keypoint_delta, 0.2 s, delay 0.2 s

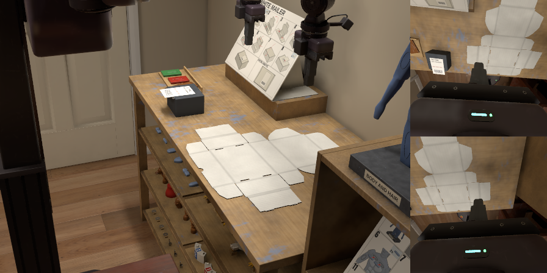R 273 500 1230, 0 100 0, 37 0 -93, 0. L 143 502 1561, 0 100 0, 37 0 -93, 0. Base. Camera 829, 1 48 88, 100 -1 0

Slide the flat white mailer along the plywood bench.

R500536500500500501500500501 L500536500500499499500499499 B500500500
